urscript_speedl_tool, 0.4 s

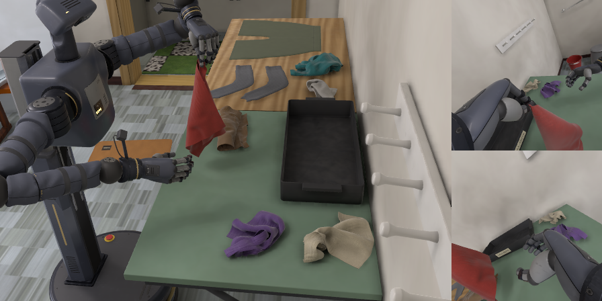R -185 809 1195, 45 31 84, 88 0 -47, 43, tips 15 18 124, 21 76 126, 4 76 125, -12 76 122, -28 78 109. L -110 602 1413, 2 97 -25, -56 22 80, 0, tips 14 -49 122, 22 -54 127, 3 -47 124, -13 -47 122, -27 -49 109. Base. Camera 1019, -3 55 83, 100 6 0

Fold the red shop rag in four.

speedl(in_tool([0.000, 0.000, 0.000, 0.00, 0.00, 0.00]), a=5) # right
rq_move(142) # right
set_thumb([0.000, 0.000, 0.000]) # right
set_index([0.000, 0.000, 0.000]) # right
set_middle([0.000, 0.000, 0.000]) # right
set_ring([0.000, 0.000, 0.000]) # right
set_little([0.000, 0.000, 0.000]) # right
speedl(in_tool([-0.003, 0.005, 0.002, 0.05, -0.23, 0.58]), a=5) # left
rq_move(255) # left
set_thumb([0.000, 0.000, 0.000]) # left
set_index([0.000, 0.000, 0.000]) # left
set_middle([0.000, 0.000, 0.000]) # left
set_ring([0.000, 0.000, 0.000]) # left
set_little([0.000, 0.000, 0.000]) # left
set_base([0.000, 0.000, 0.000])
